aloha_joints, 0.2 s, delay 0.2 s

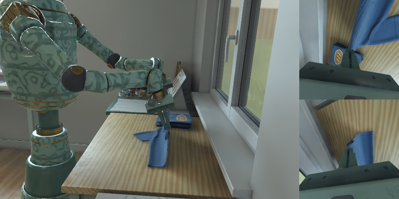R joints 51 25 -54 73 65 -90 -27, 584 -202 183, 34 0 -94, -94 0 -34, 4. L joints 48 19 -47 70 60 -93 -29, 591 183 181, 34 0 -94, -94 0 -34, 4. Torso joints 472. Base. Camera 553 -1169 551, -4 96 -26, 100 5 4
[0.842, 0.328, -0.820, 1.214, 1.045, -1.615, -0.504, 0.04, 0.883, 0.428, -0.942, 1.267, 1.131, -1.571, -0.467, 0.04, 0.472, 0.000, 0.000, 0.000]

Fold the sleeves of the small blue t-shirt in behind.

[0.816, 0.336, -0.832, 1.229, 1.004, -1.573, -0.503, 0.00, 0.856, 0.438, -0.947, 1.279, 1.089, -1.517, -0.475, 0.02, 0.472, 0.000, 0.000, 0.000]
